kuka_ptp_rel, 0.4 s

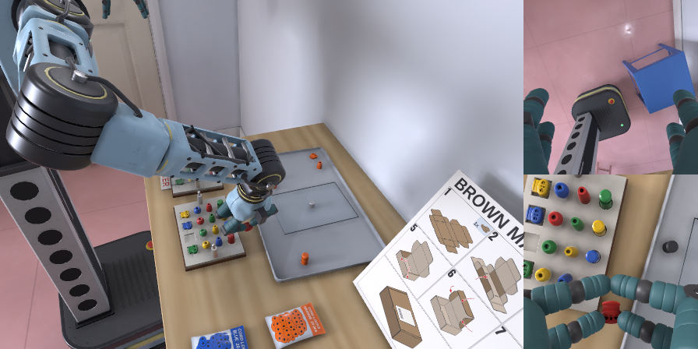R joints 60 98 -94 107 108 -56 -7, 310 -419 62, -2 34 -94, 100 8 1, 0, tips 19 -7 108, 19 7 108, -19 13 109, -19 -13 109. L joints 109 117 -98 125 -92 103 -14, 276 478 247, 0 0 -100, 92 -38 0, 112, tips 19 66 131, 19 -66 131, -19 -66 131, -19 66 131. Torso joints 729. Base. Camera 99 -921 660, 34 68 -65, 90 -45 1

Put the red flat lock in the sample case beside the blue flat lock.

R: PTP_REL {A1 -1.34, A2 1.47, A3 0.25, A4 5.12, A5 -4.02, A6 -3.36, A7 -11.06}
